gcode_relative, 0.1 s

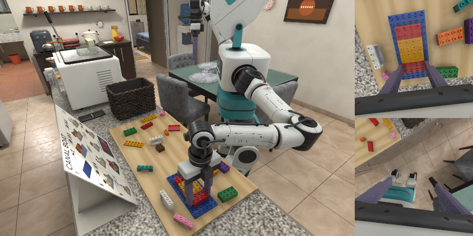R 275 -131 333, 0 0 -100, 0 -100 0, 128. L 254 603 37, 0 0 -100, -81 -58 0, 62. Base. Camera 275 1017 601, 9 -85 -52, -100 -8 -3

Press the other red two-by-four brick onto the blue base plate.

T2 G91 G1 X-0.1 Y0.0 Z0.0 A0.1 B-0.2 C0.0 S74.5
